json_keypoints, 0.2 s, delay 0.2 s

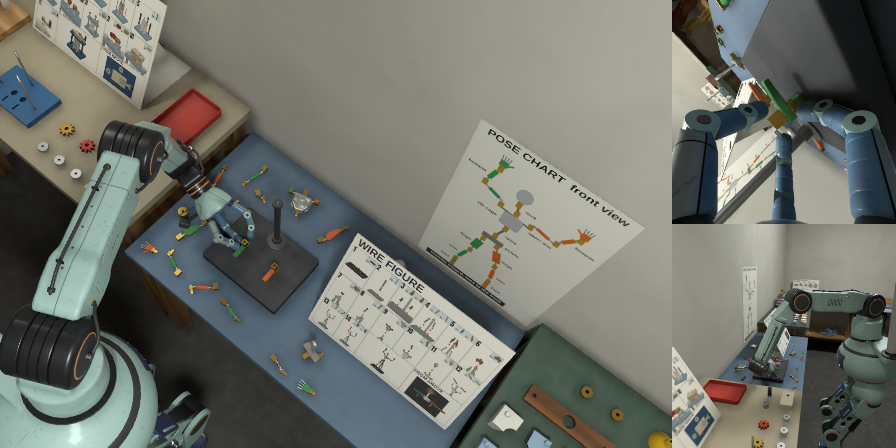R 452 5 725, -12 -86 -50, 92 10 -39, 33, tips 0 -26 146, 20 12 145, -22 12 145. Base. Camera -41 -463 2192, 41 18 -89, 57 -82 9
{"arm": {"points": [465.6, 107.3, 785.9, 427.2, 1.9, 735.7, 476.0, 7.4, 715.0], "thumb": [0.0, -25.7, 145.5], "index": [20.2, 11.7, 144.6], "middle": [-21.6, 12.4, 145.4]}, "base": [0.0, 0.0, 0.000]}

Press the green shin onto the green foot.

{"arm": {"points": [507.6, 120.4, 823.0, 458.4, 38.0, 746.0, 512.0, 30.5, 739.0], "thumb": [0.0, -27.1, 132.9], "index": [20.7, 12.0, 132.7], "middle": [-20.4, 11.9, 132.9]}, "base": [-0.1, -0.1, 0.000]}
